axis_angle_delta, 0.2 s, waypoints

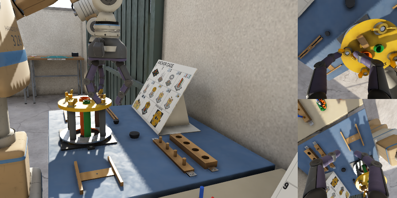R 308 -299 222, 0 0 -100, -87 50 0, 35, tips 0 -26 146, 0 26 146. L 355 51 172, 0 0 -100, -61 -79 0, 29, tips 0 24 146, 0 -22 146. Base. Camera 163 -864 367, 40 88 -24, 91 -41 3

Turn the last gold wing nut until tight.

right position: -0.1 0.0 0.0; gripper: 3.6; thumb: 0.0 0.0 0.0; index: 0.0 0.0 0.0
left position: -0.1 0.0 0.0; rotation: 0.08 0.01 -1.00 0.4; gripper: 3.2; thumb: 0.0 0.1 0.0; index: 0.0 -0.2 0.0
base: 0.0 0.0 0.0
